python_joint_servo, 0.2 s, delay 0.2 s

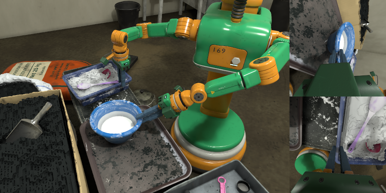R joints -49 61 61 115 74 -107 -149, 198 -420 479, -4 -4 -100, -54 -84 6, 12. L joints 93 -12 -120 66 95 -8 102, 411 -233 513, 26 -78 -56, 17 -54 83, 12. Torso joints 369. Camera 974 13 1118, -72 -29 -63, -38 92 0
right.servo_j([-0.859, 1.069, 1.069, 2.001, 1.283, -1.866, -2.598])
right.gripper.move(0.012)
left.servo_j([1.620, -0.211, -2.091, 1.157, 1.654, -0.141, 1.772])
left.gripper.move(0.012)
torso.move(0.369)

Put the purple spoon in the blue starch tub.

right.servo_j([-0.910, 0.968, 1.180, 1.982, 1.257, -1.895, -2.877])
right.gripper.move(0.000)
left.servo_j([1.622, -0.214, -2.088, 1.155, 1.659, -0.154, 1.768])
left.gripper.move(0.000)
